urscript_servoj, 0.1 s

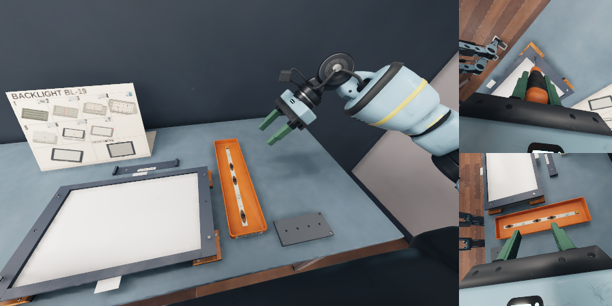R joints 105 53 -68 96 -64 78 133, 521 -190 214, 1 65 -76, 100 0 1, 62. L joints 138 97 -92 123 99 -109 150, 318 479 208, 1 0 -100, 84 54 1, 29. Torso joints 431. Base. Head -10 45. Camera 181 -14 493, 70 -13 -70, -18 -98 0
servoj([1.8394, 0.9201, -1.1869, 1.6783, -1.1257, 1.3535, 2.3147]) # right
rq_move(112) # right
servoj([2.4071, 1.6936, -1.6100, 2.1436, 1.7344, -1.9041, 2.6214]) # left
rq_move(188) # left
set_torso([0.431])
set_base([0.000, 0.000, 0.0000])
set_head([-0.1780, 0.7802])

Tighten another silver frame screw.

servoj([2.3928, 1.7059, -1.6194, 2.1509, 1.7184, -1.8855, 2.6116]) # left
rq_move(254) # left
